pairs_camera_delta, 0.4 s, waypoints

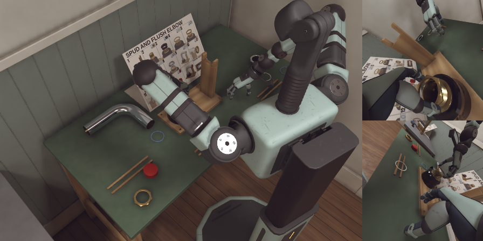R 262 -114 1537, 0 62 78, -98 14 -11, 68, tips 13 -1 104, 20 79 106, 5 79 105, -8 34 55. L 0 -96 1483, -2 63 78, -51 66 -55, 67, tips 13 0 105, 20 -80 106, 6 -81 105, -8 -36 47. Base. Camera 2013, 0 -62 -79

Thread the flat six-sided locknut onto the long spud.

R: position x=+0 y=+0 z=+0 rotation rx=+0.0 ry=+0.0 rz=+0.0 thumb thumb_x=+0 thumb_y=+0 thumb_z=+0 index index_x=+0 index_y=-1 index_z=+0 middle middle_x=+0 middle_y=+0 middle_z=+0 | L: position x=+0 y=-7 z=-9 rotation rx=-0.1 ry=+0.1 rz=+0.0 grip=-15 thumb thumb_x=+0 thumb_y=-13 thumb_z=+0 index index_x=+0 index_y=+6 index_z=+0 middle middle_x=+0 middle_y=+6 middle_z=+0 ring ring_x=+0 ring_y=+0 ring_z=+0 | base forward=+0 left=+0 turn_left=+0.0
